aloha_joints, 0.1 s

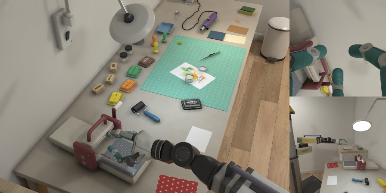R joints 65 9 9 52 -20 -9, 402 -596 1056, 64 -74 -21, -44 -58 69, 38, tips 0 -27 146, 23 13 146, -23 14 146. Torso joints 627. Camera 576 77 1822, -29 -70 -65, -92 39 0
[1.133, 0.009, 0.009, 0.914, -0.345, -0.153, 0.26, 0.000, -0.027, 0.146, 0.023, 0.013, 0.146, -0.023, 0.014, 0.146, 0.627]

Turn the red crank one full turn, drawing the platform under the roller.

[1.133, 0.009, 0.009, 0.949, -0.337, -0.186, 0.27, 0.000, -0.027, 0.146, 0.024, 0.013, 0.146, -0.023, 0.013, 0.146, 0.599]
